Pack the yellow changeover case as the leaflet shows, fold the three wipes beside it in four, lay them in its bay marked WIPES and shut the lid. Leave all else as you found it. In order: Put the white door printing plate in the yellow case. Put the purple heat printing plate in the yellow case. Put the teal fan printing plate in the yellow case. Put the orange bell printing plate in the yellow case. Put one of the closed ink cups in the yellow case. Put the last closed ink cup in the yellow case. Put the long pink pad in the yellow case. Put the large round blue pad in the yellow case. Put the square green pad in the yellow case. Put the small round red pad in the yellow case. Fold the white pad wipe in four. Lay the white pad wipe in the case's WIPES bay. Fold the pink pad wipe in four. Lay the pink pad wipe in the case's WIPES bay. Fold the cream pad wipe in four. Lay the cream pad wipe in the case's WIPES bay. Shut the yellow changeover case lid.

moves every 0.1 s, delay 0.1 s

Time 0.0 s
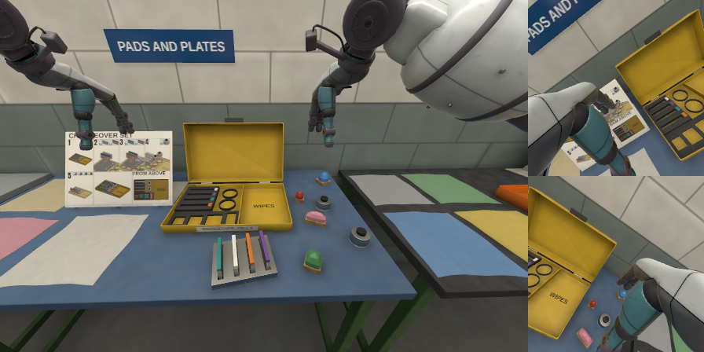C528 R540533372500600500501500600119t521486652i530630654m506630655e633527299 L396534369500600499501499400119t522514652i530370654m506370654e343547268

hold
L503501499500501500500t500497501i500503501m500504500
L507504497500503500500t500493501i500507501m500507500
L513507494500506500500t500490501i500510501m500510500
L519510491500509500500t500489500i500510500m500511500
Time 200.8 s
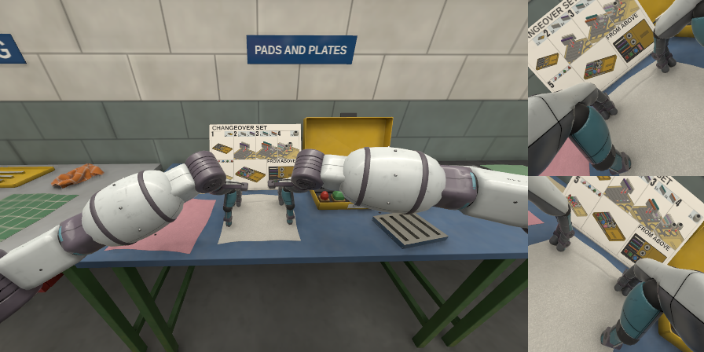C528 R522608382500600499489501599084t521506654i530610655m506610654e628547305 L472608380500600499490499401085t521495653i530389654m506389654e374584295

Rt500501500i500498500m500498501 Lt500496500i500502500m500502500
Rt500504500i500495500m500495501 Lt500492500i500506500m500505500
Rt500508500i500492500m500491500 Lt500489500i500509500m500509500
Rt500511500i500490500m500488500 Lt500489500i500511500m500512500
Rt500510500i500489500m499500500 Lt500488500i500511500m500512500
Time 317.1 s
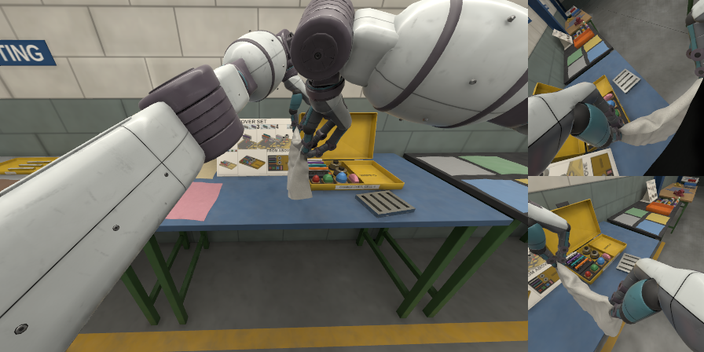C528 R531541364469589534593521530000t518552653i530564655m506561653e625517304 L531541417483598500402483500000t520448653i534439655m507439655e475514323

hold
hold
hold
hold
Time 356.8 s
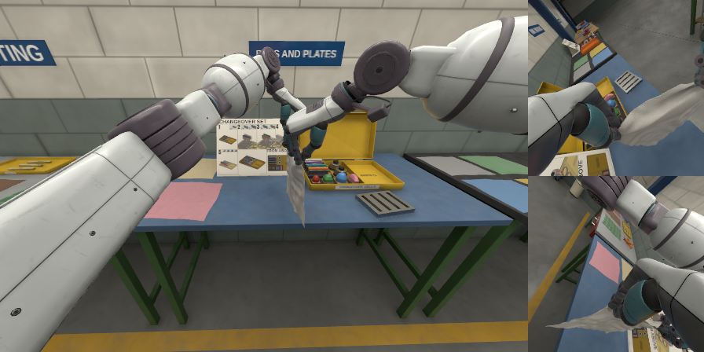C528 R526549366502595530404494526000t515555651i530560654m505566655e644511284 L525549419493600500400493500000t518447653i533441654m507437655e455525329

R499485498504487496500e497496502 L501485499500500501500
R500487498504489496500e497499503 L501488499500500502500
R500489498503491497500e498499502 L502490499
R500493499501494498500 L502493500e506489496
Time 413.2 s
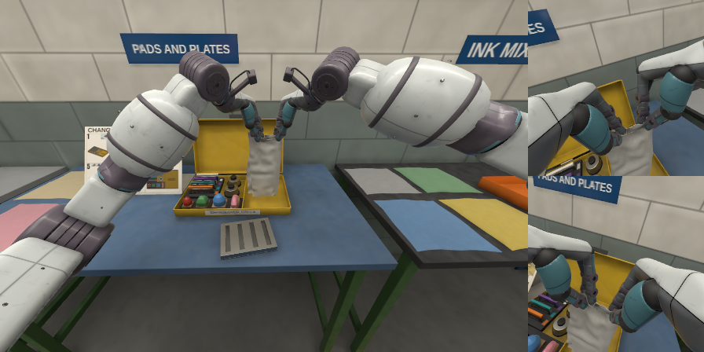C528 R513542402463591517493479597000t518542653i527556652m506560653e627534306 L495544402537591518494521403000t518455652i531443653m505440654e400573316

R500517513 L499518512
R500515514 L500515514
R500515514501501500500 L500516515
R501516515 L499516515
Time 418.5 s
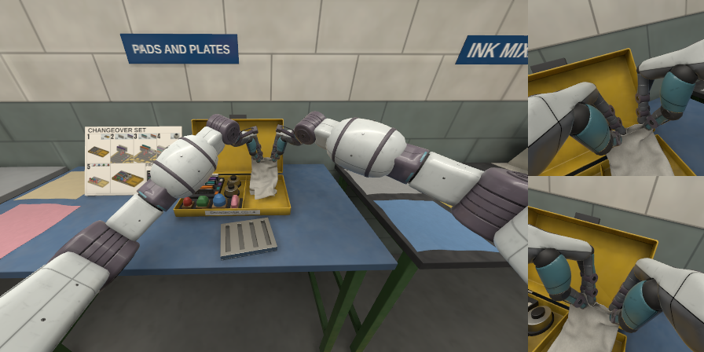C528 R512577437463590521494475597000t518542653i527556652m506560653e611551316 L494579437537591521493525404000t518455652i531443653m505440654e410585316

R500505491 L500504491
R501507488502500500500 L500507487502500500500
R500508486502499500500 L499508485502500500500e487510491
R499511484502499500500 L499510484502500500500
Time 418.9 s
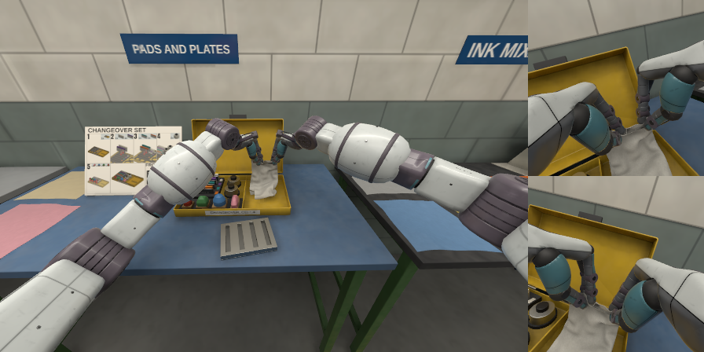C528 R513579433463590524494472596000t518542653i527555652m506560653e614553314 L494581433537590524493528404000t518455652i531443653m505440654e408589314

R500511484502500499500e512505492 L499509484502500500500
R500511484502500500500 L500510484502500500500
R500510484502500500500 L499509484502500500500
R500512484502500500500 L500511484502501500500
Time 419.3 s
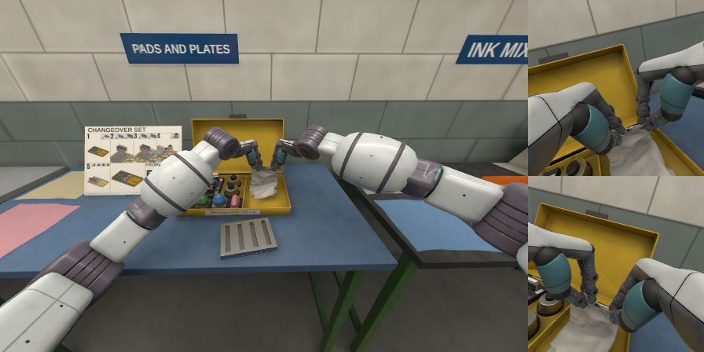C528 R512584425463589527494469595000t518542653i527555652m506560653e620557310 L494585425537589527494531405000t518455652i531443653m505440654e402595308

R500513485502500500500 L500512485502501500500
R500514486502499500500 L499513486502500500500
R500514486503499500500 L499513487503500500500
R500515487503500500500e508509492 L500514487503500500500
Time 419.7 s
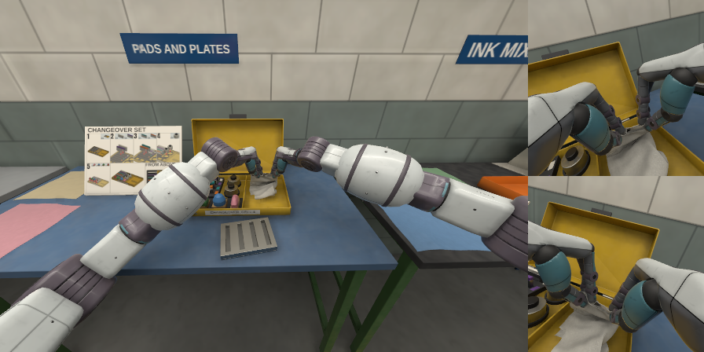C528 R512589420463588530493466594000t518542653i527555652m506560653e623561307 L494590420537588530494534406000t518455652i531443653m505440654e399599304

R500515487503500500500 L500514487503500500500
R500514487503500500500 L500514487503500500500
R500515487503500500500 L499514487503500500500
R500515488503500500500 L500514488503500500500
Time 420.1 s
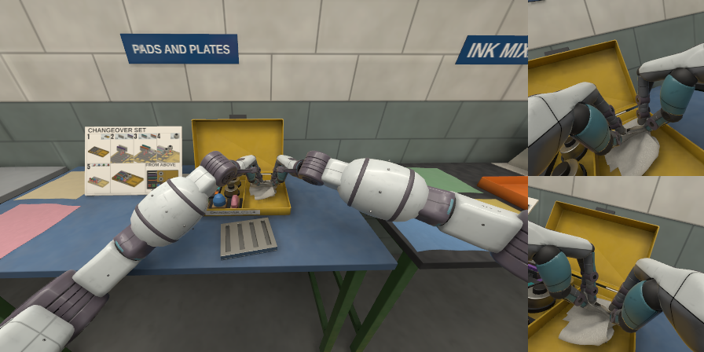C528 R512595414463586534494461592000t518542653i527555652m506560653e626566304 L494596414537587534494539408000t518455652i531443653m505440654e396605299

R500514488502500500500 L500514488502501500500e492509488
R500512490502500500500 L500511490502501500500e492507490
R501510492502500500500 L499509492502500500500e494507491
R500507494 L500506494
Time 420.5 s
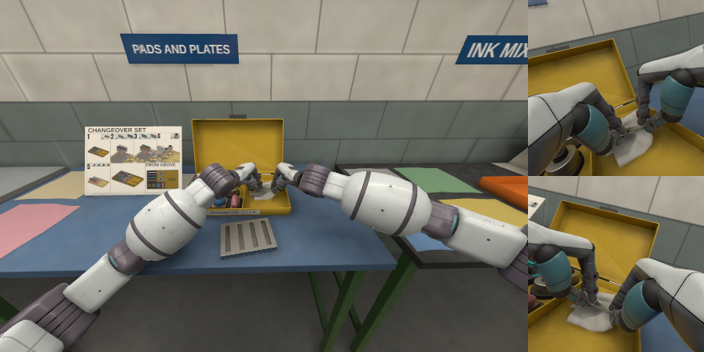C528 R512600410463585537494458590000t518542653i527555652m506560653e629572301 L494601410537585537493542410000t518455652i531443653m505440654e393610294

R500504497501500500500 L500504497
R500502499 L499502499500500500500
hold
hold
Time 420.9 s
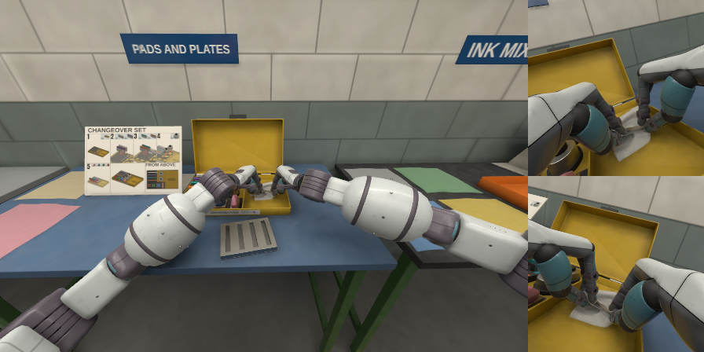C528 R512602409463585538494456590000t518542653i527555652m506560653e629574299 L494602409537585538494543410000t518455652i531443653m505440654e393611292

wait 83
R500501499 L500500499
R500501497 L500500497
R501501495 L499501495
R500500494 L499501494
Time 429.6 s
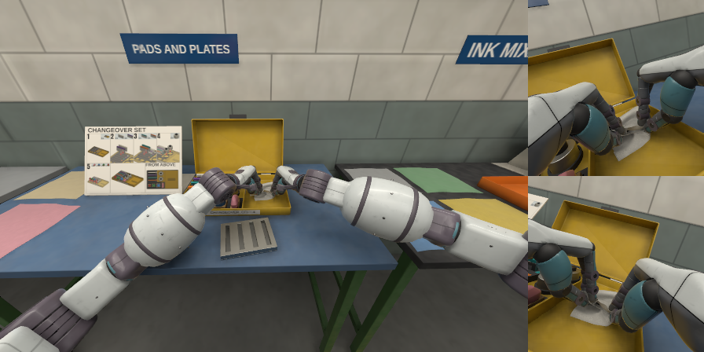C528 R512602408463585538494457590000t518542653i527555652m506560653e629574299 L494603408537585538494543410000t518455652i531443653m505440654e392612292

R500500493 L500500493
R500501493 L500500492
R500501492e504496498 L499501492
R500501493e504497498 L499501493
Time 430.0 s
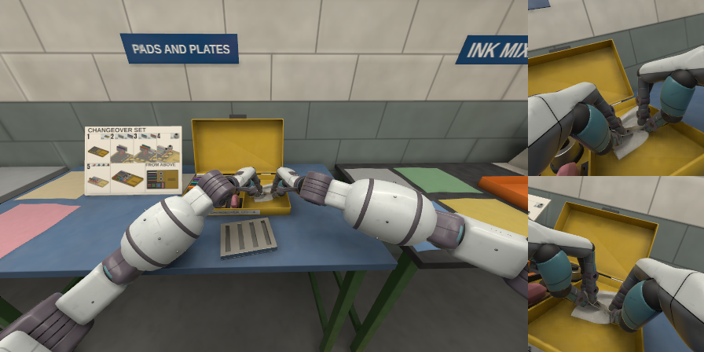C528 R512602404463585538494456590000t518542653i527555652m506560653e631574298 L494603404537585538494543410000t518455652i531443653m505440654e391613290

R500500495 L499501495
R501501497 L500501497
hold
hold
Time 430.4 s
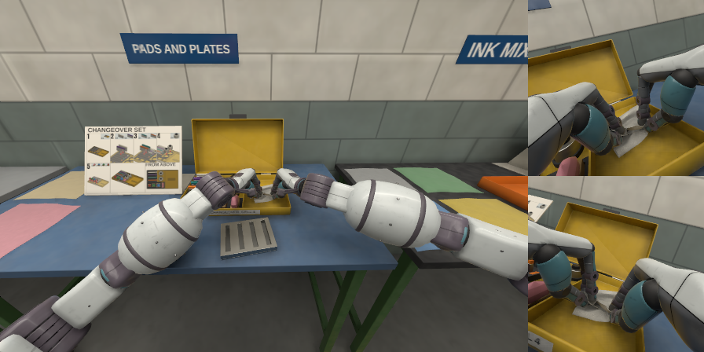C528 R512602403463585538494456590000t518542653i527555652m506560653e632574297 L494603403537585538494543410000t518455652i531443653m505440654e391613289

L499500500
hold
hold
R500500500
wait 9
Rt505524492i502490495m500495497 Lt506477492i497511495m502507496
Rt504512496i502502499m500504499 Lt504489496i499499499m501497498
Rt503499500i503518503m499516501 Lt504503500i499483502m501485500
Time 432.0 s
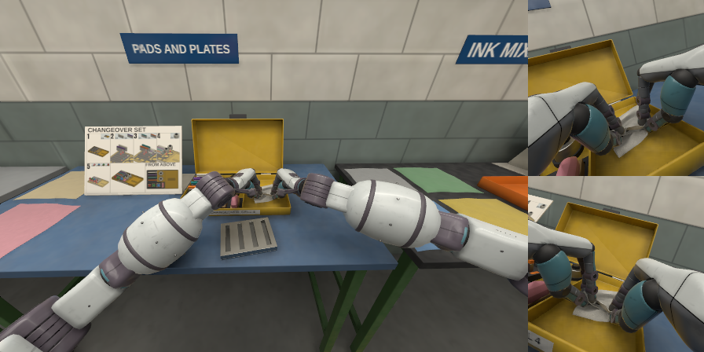C528 R512602403463585538494456590000t518542653i527556652m506562654e632574297 L494603403537585538494543410000t517455652i528441653m505438654e391613289

Rt503493501i502521503m500514500 Lt504510501i501479502
Rt503490502i502523502m500516501 Lt504513502i500479501m500484501
Ri501513500m500509501 Lt501509501i500488500
Rt500497500i501505500m500505501 Lt500503500i500496499m500495500
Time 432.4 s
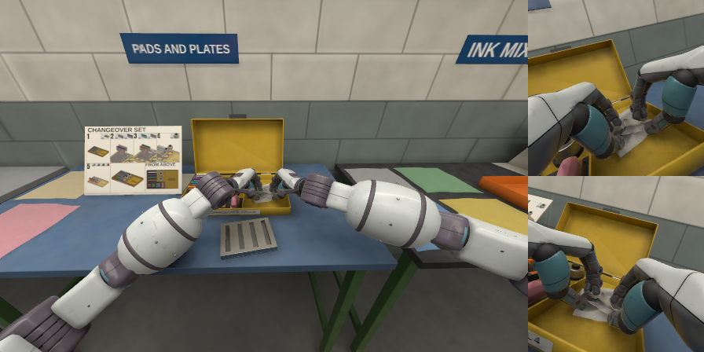C528 R512602403463585538494457590022t521536653i529579655m506578654e632574297 L493603403537585538494543410022t522464653i530420655m506422654e390613289

hold
Ri500499500 Li500501500
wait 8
R500499499 L500499499
R500498499 L500498498
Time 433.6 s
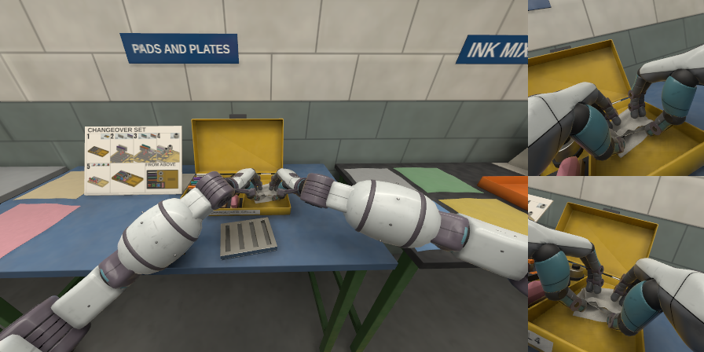C528 R512602403463585538494456590025t521535653i530580655m506581655e632574297 L494603403537585538494543410026t521465653i530419654m506419654e390613289

R500497498 L499497498
R501496497 L499496497
R501495496 L499495496
R501494495 L500494495
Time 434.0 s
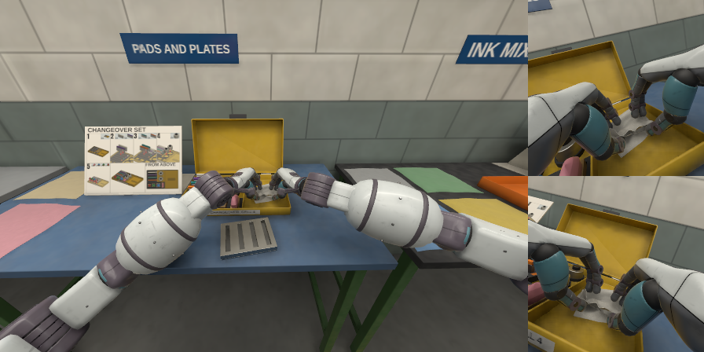C528 R512601402463585538494456590025t521535653i530580655m506581655e632573297 L493602402537585538494543410026t521465653i530419654m506419654e390613289

R501494495 L499493495
R502492495 L498491495
R503489494 L497488494
R504485493 L496485492e493492501
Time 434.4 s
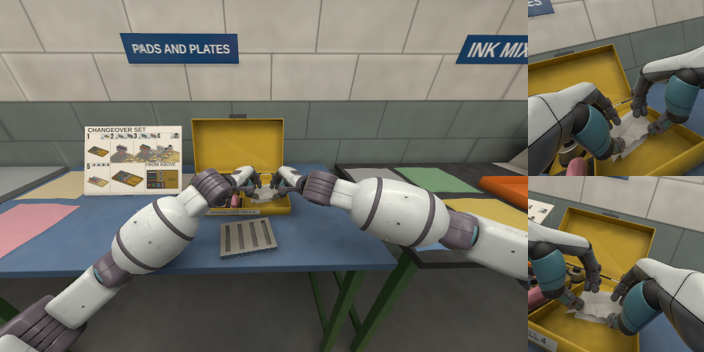C528 R513598399463585538494456590025t521535653i530580655m506581655e633572296 L493598399537585538494543410026t521465653i530419654m506419654e389612289

R506483492 L495482491e491490501
R506481490 L494480491
R507480490 L493479491500500500500
R508479490e510486494 L492479490501500500500
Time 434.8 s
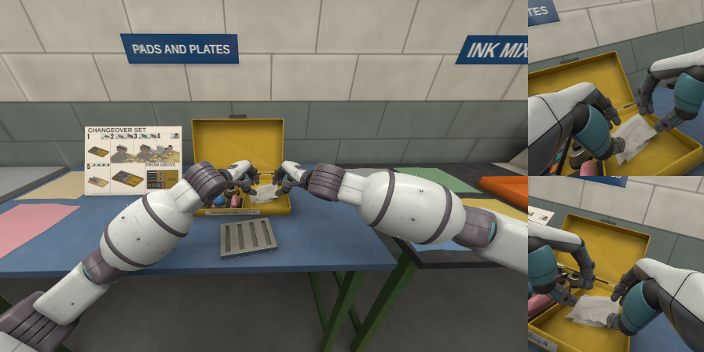C528 R516589395463584539494456590025t521535653i530580655m506581655e637568294 L490590395537585538494543410026t521465653i530419654m506419654e385608289

R510479489501500500500e511487492 L490479488
R511479487502500500500e512488490 L488479487501500500500
R514478485502500500500 L486478485502500500500
R515478484503499500500 L486478484503500500500
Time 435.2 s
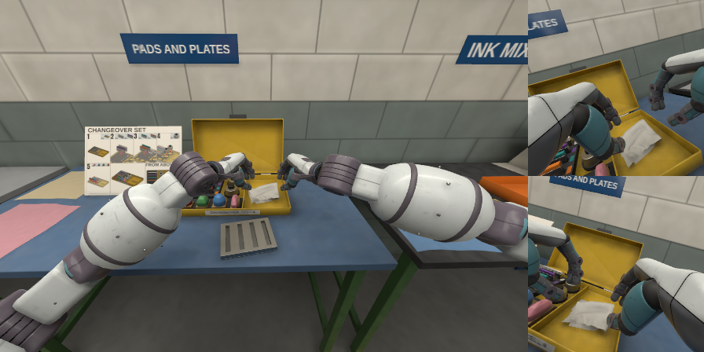C528 R520580390463583541494454589025t521535653i530580655m506581655e643563289 L485580390537584540494546411026t521465653i530419654m506419654e380605288

R516479484503500500500 L485479484504500500500
R514481485503500500500 L486481485503501500500
R512484487502500500500 L487484487502501500500
R510488490502500500500 L490488491502500500500
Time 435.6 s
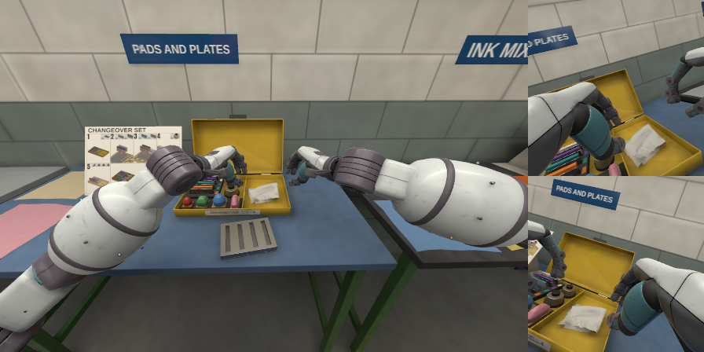C528 R526573384463582544494450587025t521535653i530580655m506581655e648561284 L480573384537582544493550413026t521465653i530419654m506419654e375603285

R506492494 L494493494
R503496498 L497496497e495495499
hold
R500500500
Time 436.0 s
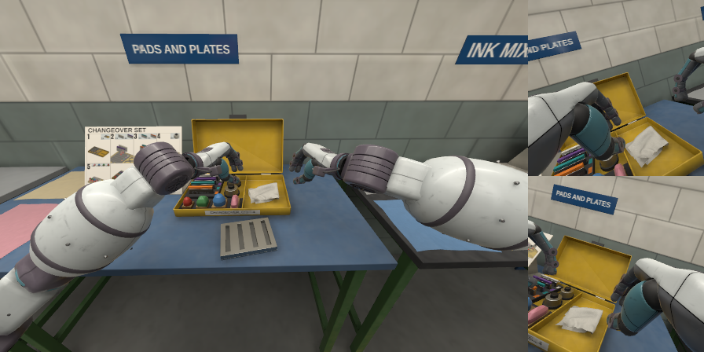C528 R528570382463581545494449586025t521535653i530580655m506581655e650559281 L477570382537581545494551414026t521465653i530419654m506419654e372600283

hold
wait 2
B500502500
B499503500
B499505500
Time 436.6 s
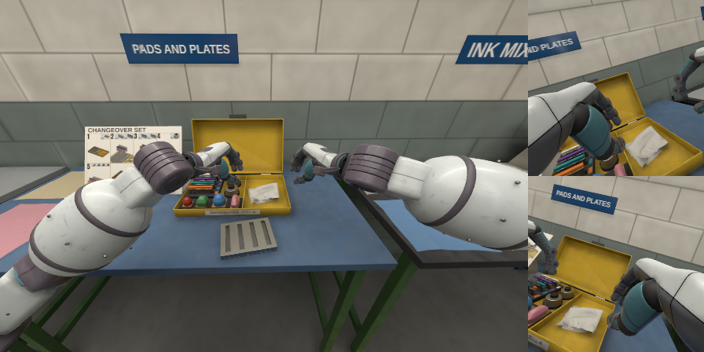C528 R528570382463581545494449586025t521535653i530580655m506581655e650559280 L477570382537581545494551414026t521465653i530419654m506419654e371600283

B499507500
B498509500
B498510500
B498511500
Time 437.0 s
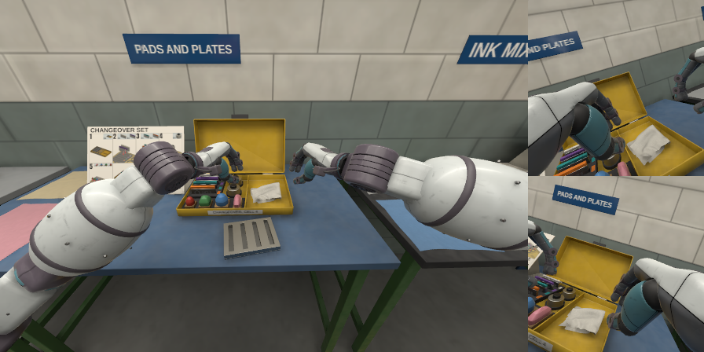C528 R528570382463581545494449586025t521535653i530580655m506581655e650559280 L477570382537581545494551414026t521465653i530419654m506419654e371600283

B497513500
B497515500
B497517500
B496519500
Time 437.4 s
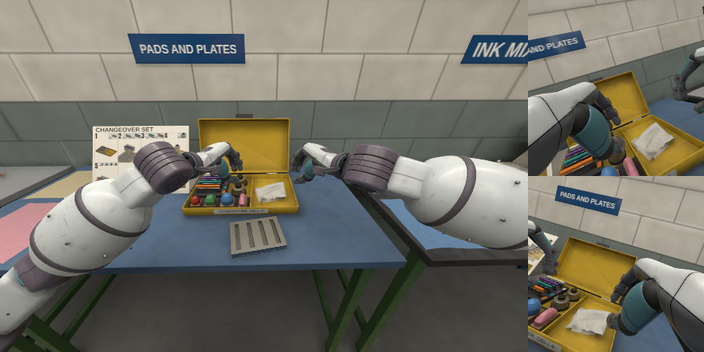C528 R528570382463581545494449586025t521535653i530580655m506581655e650559280 L477570382537581545493551414026t521465653i530419654m506419654e371600283

B496520500
B496521500
B495523500
B495524500
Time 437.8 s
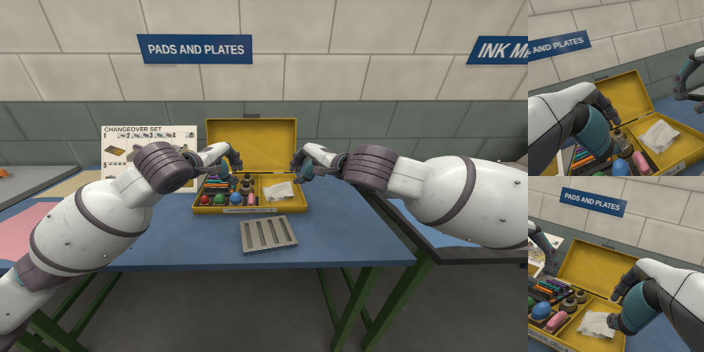C528 R528570382463581545494449586025t521535653i530580655m506581655e650559281 L477570382537581545494551414026t521465653i530419654m506419654e372600283

B495526500
B495527500
B494528499
B494530499
